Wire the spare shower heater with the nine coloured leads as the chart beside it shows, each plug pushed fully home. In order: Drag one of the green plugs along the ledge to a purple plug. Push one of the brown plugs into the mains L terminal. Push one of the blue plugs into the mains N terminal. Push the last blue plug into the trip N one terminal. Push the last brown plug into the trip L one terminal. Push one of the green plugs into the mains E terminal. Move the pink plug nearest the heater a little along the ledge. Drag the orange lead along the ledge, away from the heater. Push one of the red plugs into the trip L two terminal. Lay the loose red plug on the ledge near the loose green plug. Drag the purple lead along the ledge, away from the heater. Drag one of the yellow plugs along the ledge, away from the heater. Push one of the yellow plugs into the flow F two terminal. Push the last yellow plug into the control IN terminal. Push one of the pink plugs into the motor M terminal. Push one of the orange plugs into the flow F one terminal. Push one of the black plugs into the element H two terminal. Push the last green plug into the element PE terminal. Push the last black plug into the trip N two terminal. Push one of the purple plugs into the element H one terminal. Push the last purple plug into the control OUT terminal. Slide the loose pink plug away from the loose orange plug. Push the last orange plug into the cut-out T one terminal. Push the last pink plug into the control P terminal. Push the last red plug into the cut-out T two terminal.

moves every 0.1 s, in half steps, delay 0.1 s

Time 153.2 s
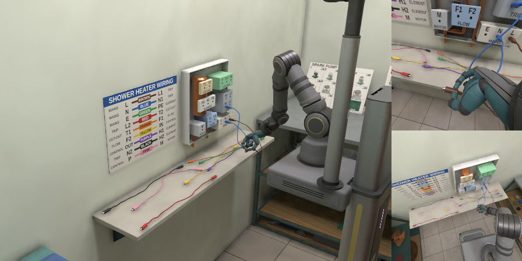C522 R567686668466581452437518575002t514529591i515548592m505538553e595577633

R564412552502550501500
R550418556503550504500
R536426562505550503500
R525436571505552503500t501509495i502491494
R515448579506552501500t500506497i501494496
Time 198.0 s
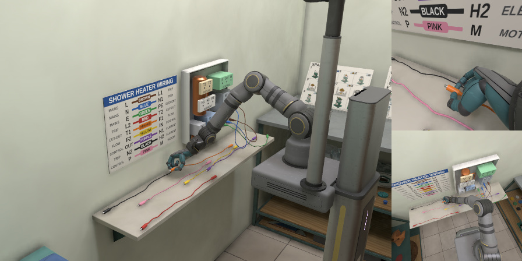C522 R475699629476576439413510547002t515528590i516548592m505537553e562605642

R416502382502494492500t500506498i501494497
R417498383t501507497i502493496
R416494382501504498500t502508497i502492495
R416494382500508500500t502509496i502491494
R415498384500512504500t502510496i501489494
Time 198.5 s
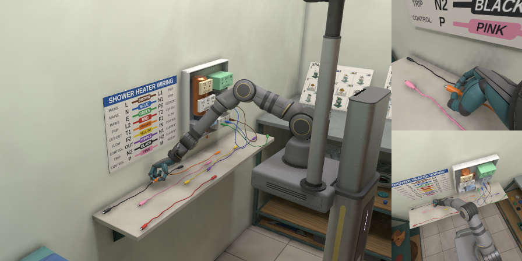C522 R459700606482578440412514545002t515528590i517547591m505537553e549609624

R415502384498516508500t502511495i501489493
R415508384500518513500i500488493
R417514388500518518500t502512495e470590438
R425520400501516521500e480602454
R435528421500514522500
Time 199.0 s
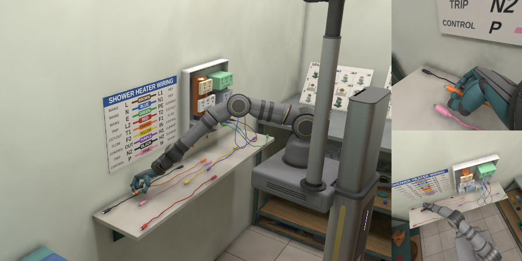C522 R442701582472576442415509553001t515528590i515547591m505537553e542622608

R452534449502512519500
R469538473
R484532492501504507500
R494520499
Rt502508497i502492495
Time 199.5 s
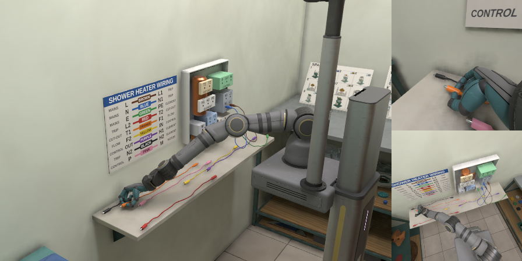C522 R434707574462574444418501557001t514529590i515547592m505537553e542636603

Rt502504499i501495497m500501499
hold
Ri500494497
Rt501505498
Ri501495497
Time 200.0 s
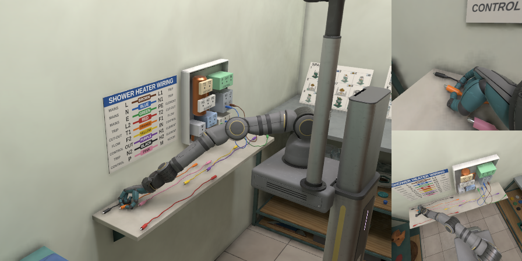C522 R434708574461573444418500557003t515528590i515547592m505538552e542637603

Rt500502499i500498499
Rt500499500i500500499
Ri500501500
Rt500498500i500502500
Rt500498500i500502500
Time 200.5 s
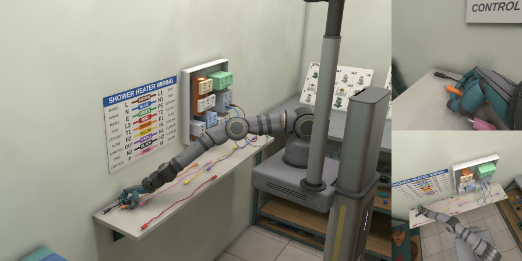C522 R434708574461573444418500557005t515526591i515549592m505538552e542637603

Rt500496501i499504500
Rt499495500i499507499m500499504
Rt499497500i499506500m500499505
Rm500498507
Rm500499506
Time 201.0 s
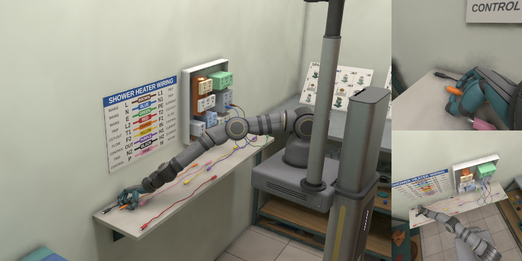C522 R434708574461573444418500557013t514521591i514556592m505537557e542637603

Rt500501500m500500505
Rm500500502
Rm500500502
Rm500500502
hold
